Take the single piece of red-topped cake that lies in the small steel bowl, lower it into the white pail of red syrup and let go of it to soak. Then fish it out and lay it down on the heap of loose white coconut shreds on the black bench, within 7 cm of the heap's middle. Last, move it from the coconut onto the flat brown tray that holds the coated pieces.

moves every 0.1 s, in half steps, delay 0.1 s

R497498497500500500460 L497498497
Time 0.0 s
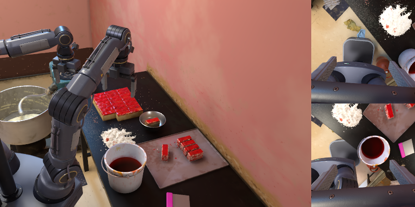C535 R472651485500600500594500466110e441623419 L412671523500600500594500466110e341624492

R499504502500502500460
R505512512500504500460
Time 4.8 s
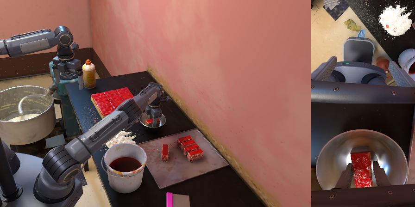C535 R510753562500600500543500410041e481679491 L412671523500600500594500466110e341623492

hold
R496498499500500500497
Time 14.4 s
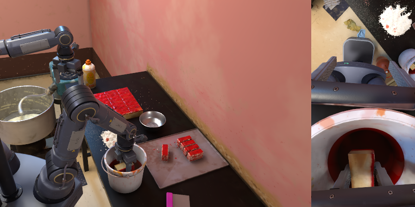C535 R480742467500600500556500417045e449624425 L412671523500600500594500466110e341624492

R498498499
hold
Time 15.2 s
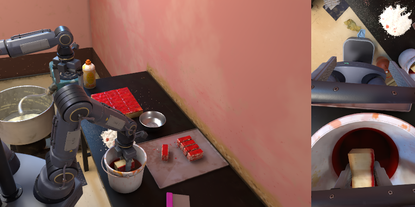C535 R480735467500600500556500417043e444623423 L412671523500600500594500466110e341624492

R499422498
R499426498e453496484
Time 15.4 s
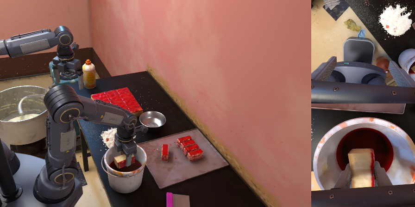C535 R480729467500600500556500417043e438623420 L412671523500600500594500466110e341624492

R498430499
R499450498
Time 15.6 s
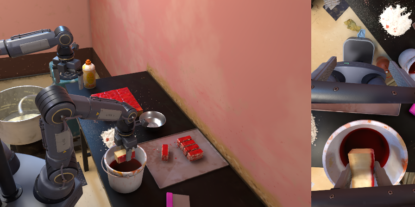C535 R480719466500600500556500417043e432622418 L412671523500600500594500466110e341624492

R499470498
R498486499
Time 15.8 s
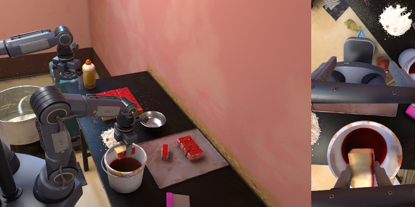C535 R480714466500600500556500417043e429622417 L412671523500600500594500466110e341624492

R498494499
hold
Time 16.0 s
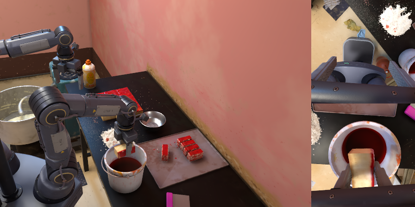C535 R480713466500600500556500417043e429622417 L412671523500600500594500466110e341624492

hold
R494498513500502500500
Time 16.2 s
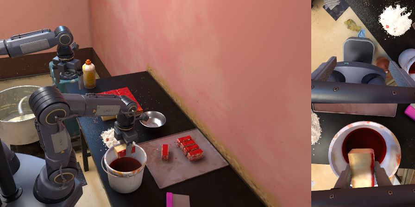C535 R480713466500600500556500417043e429622417 L412671523500600500594500466110e341624492

R491498531
R486500556500504500500
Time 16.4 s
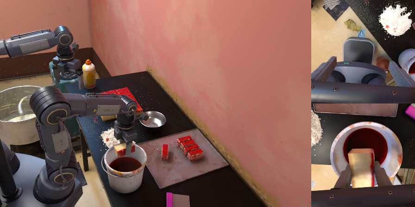C535 R480713469500600500555500416043e429622417 L412671523500600500594500466110e341624492

R479500579500506500500
R475498595500506500500
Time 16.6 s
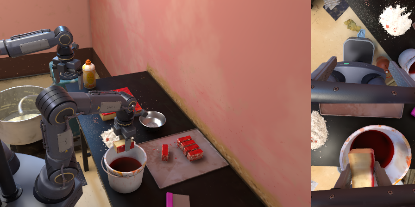C535 R478713476500600500553500415043e433622418 L412671523500600500594500466110e341624492

R473498602500506500500
R472498606502508501500
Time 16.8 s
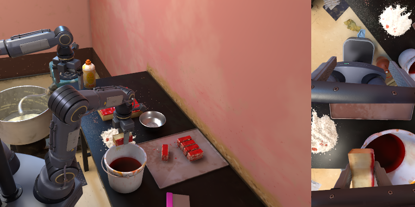C535 R476713487500600499552499414043e441623421 L412671523500600500594500466110e341624492

R472498606502508499500
R472498606501506498500
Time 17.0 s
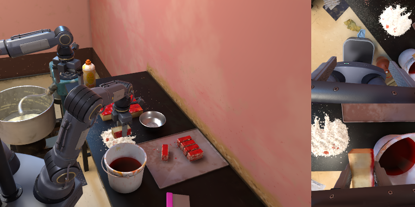C535 R473713498500600500549500413043e451625427 L412671523500600500594500466110e341624492

R472500606500506500500
R473510601502508501500
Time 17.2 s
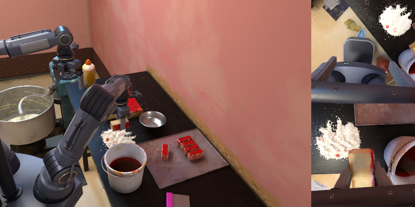C535 R470713510500600499547499412043e460629435 L412671523500600500594500466110e341624492

R474522599502508501500
R480548577
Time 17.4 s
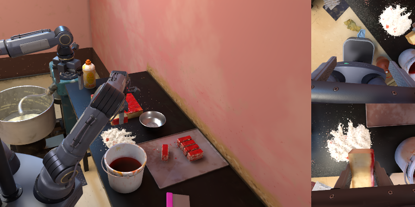C535 R468715522500600499544500410043e467633444 L412671523500600500594500466110e341624492

R485572554502504499500e533542568
R492588527
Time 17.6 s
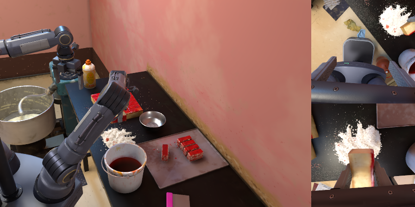C535 R466721530500600499543499410043e471637454 L412671523500600500594500466110e341624492

R496592507
R498590499
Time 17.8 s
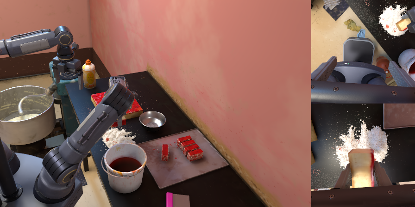C535 R465731532500600500542500409043e474641459 L412671523500600500594500466110e341624492

R499580498
R499562498
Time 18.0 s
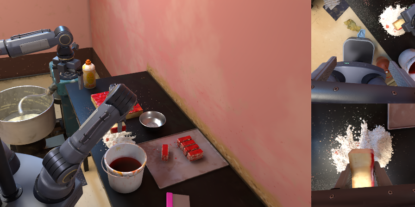C535 R465741532500600500542500409043e476645463 L412671523500600500594500466110e341624492

R499544498500500500500
R498534499
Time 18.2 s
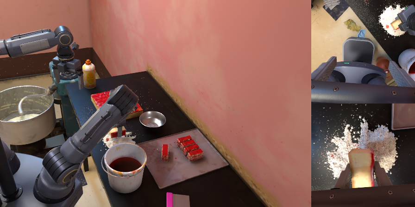C535 R465748532500600500542500409043e477647466 L412671523500600500594500466110e341624492

R498524499500500500523
R497512497
